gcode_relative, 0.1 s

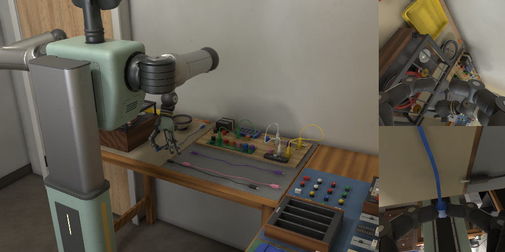R 354 -4 39, -53 -8 -84, 0 -100 9, 6, tips 0 -13 128, 23 92 138, 0 11 131, -23 86 142. L 481 345 287, 57 -44 -69, 46 -53 71, 15, tips 0 18 129, 23 -102 129, 0 -15 130, -23 -103 129. Base. Camera -916 -975 849, 77 49 -40, 53 -85 -3

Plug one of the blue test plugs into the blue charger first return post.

T1 G91 G1 X5.6 Y-0.1 Z22.6 A-0.2 B-1.1 C-0.2 S0.0
T1 M100 (index) 0.0 -1.1 0.5
T1 M100 (middle) 0.0 1.0 0.7
T2 G91 G1 X0.0 Y0.0 Z0.0 A0.0 B0.0 C0.0 S15.0
